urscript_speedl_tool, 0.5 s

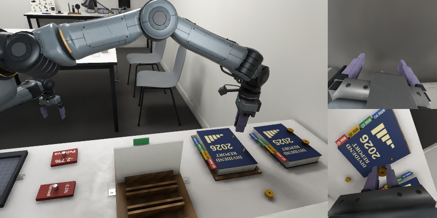R 307 438 626, 0 100 -1, 14 1 99, 23. L -600 676 994, 0 100 0, 100 0 -5, 94. Base. Camera 1310, 3 52 86, 100 -5 0

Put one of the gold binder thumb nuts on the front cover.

speedl(in_tool([-0.014, 0.067, 0.051, 0.01, 0.00, -0.37]), a=5) # right
rq_move(255) # right
speedl(in_tool([0.000, 0.000, 0.000, 0.00, 0.00, 0.00]), a=5) # left
rq_move(0) # left
set_base([0.000, 0.000, 0.000])
